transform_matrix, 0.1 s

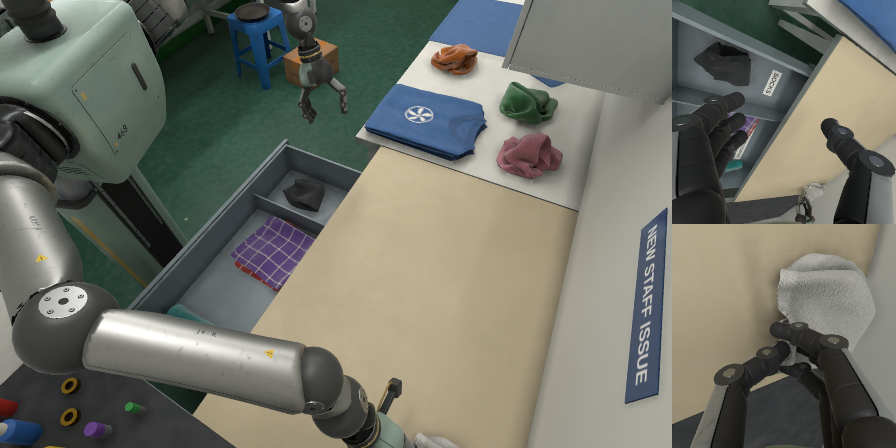R 739 -507 851, 40 -17 -90, 86 -27 44, 2, tips 0 -2 142, 23 -4 142, 0 17 149, -23 0 143. L 483 294 952, 25 -20 -95, 97 5 25, 80, tips 0 49 145, 23 -48 147, 0 -48 147, -23 -48 147. Base. Camera 678 -547 1592, -13 57 -81, 99 17 -4
right matrix: 0.320 0.857 0.405 0.739 0.947 -0.272 -0.173 -0.507 -0.038 0.438 -0.898 0.851; gripper: 0.002; thumb: 0.000 -0.002 0.142; index: 0.023 -0.004 0.142; middle: 0.000 0.017 0.149; ring: -0.023 0.000 0.143
left matrix: -0.001 0.967 0.254 0.483 0.979 0.052 -0.196 0.294 -0.203 0.249 -0.947 0.952; gripper: 0.080; thumb: 0.000 0.049 0.145; index: 0.023 -0.048 0.147; middle: 0.000 -0.048 0.147; ring: -0.023 -0.048 0.147
base: 0.000 0.000 0.000

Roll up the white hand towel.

right matrix: 0.303 0.856 0.418 0.737 0.952 -0.250 -0.179 -0.504 -0.049 0.452 -0.891 0.863; gripper: 0.000; thumb: 0.000 0.013 0.133; index: 0.023 -0.005 0.142; middle: 0.000 -0.004 0.141; ring: -0.023 -0.002 0.141
left matrix: -0.001 0.967 0.255 0.483 0.979 0.052 -0.197 0.294 -0.204 0.249 -0.947 0.952; thumb: 0.000 0.050 0.145
